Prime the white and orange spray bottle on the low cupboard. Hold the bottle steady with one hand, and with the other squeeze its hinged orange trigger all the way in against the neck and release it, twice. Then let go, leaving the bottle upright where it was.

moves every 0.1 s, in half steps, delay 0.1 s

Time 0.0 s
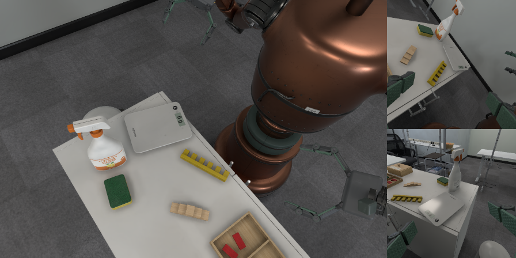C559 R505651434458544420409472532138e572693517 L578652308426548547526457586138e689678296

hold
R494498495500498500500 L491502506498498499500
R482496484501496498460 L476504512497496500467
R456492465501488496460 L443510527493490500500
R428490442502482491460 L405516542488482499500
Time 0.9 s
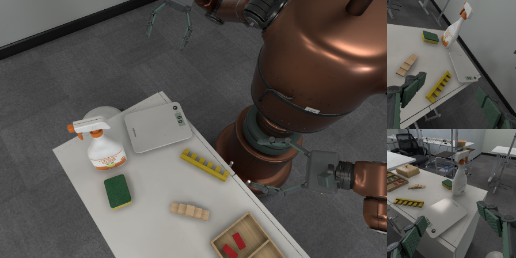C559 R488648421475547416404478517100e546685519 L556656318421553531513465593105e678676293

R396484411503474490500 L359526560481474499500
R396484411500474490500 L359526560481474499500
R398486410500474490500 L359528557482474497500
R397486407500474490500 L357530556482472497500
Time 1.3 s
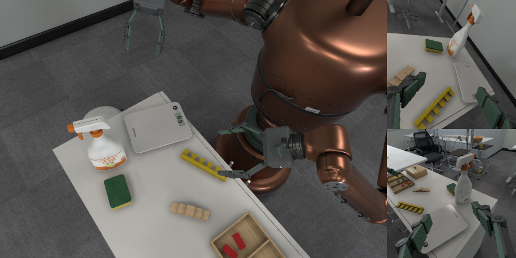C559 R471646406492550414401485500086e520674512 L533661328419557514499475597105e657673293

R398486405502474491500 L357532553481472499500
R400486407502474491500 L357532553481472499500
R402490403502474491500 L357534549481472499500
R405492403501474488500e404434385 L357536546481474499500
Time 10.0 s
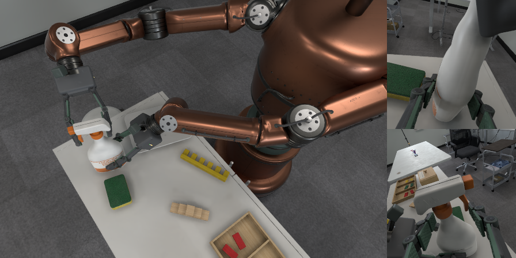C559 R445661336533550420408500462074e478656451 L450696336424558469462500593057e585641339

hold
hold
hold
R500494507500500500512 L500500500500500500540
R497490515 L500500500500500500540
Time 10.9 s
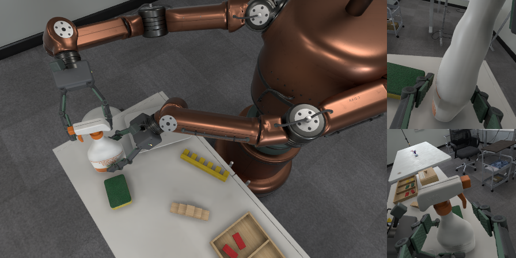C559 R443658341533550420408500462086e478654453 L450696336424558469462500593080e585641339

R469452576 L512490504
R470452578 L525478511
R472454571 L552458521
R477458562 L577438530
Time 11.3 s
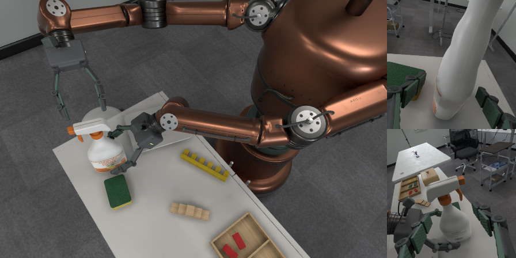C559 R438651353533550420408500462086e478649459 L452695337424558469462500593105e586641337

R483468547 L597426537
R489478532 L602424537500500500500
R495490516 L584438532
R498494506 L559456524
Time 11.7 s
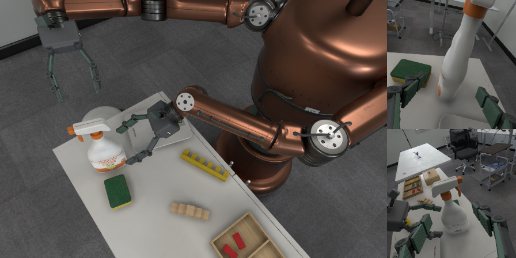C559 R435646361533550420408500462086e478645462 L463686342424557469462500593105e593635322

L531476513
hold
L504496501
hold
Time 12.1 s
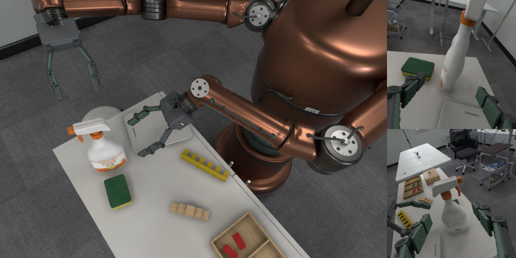C559 R434645362533550420408500462086e478644462 L473678345424557469462500593105e596632317

hold
hold
hold
hold
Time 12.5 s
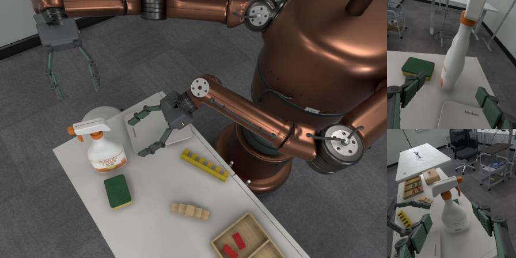C559 R434645362533550420408500462086e478644462 L473678345424557469462500593105e596632317

hold
hold
hold
hold
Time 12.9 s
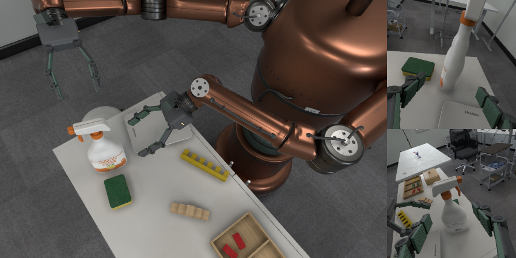C559 R434645362533550420408500462086e478644462 L473678345424558469462500593105e596632317

done
